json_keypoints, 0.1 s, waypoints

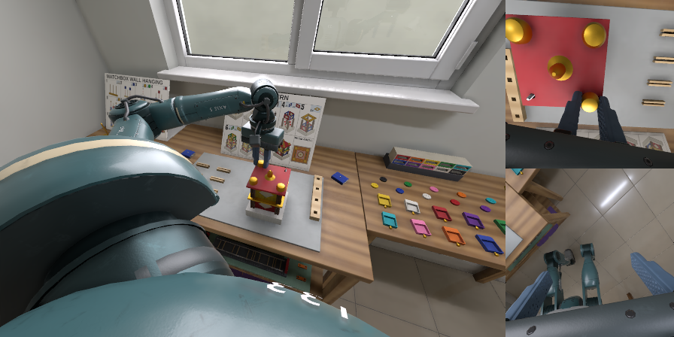R 361 -208 382, 0 0 -100, 0 -100 0, 110. L 393 370 169, 0 0 -100, -35 94 0, 23. Base. Head 48 42. Camera 85 62 532, 49 56 -67, 75 -66 0
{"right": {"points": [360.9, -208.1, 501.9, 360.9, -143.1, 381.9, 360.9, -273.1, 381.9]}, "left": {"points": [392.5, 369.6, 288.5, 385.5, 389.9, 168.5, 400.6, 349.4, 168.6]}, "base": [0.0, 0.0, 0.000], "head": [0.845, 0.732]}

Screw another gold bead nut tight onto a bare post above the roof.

{"right": {"points": [360.8, -208.1, 501.4, 360.8, -143.0, 381.4, 360.8, -273.0, 381.3]}, "left": {"points": [392.5, 370.6, 288.2, 390.0, 379.5, 168.2, 396.9, 360.7, 168.3]}, "base": [0.1, -0.1, 0.000], "head": [0.838, 0.732]}
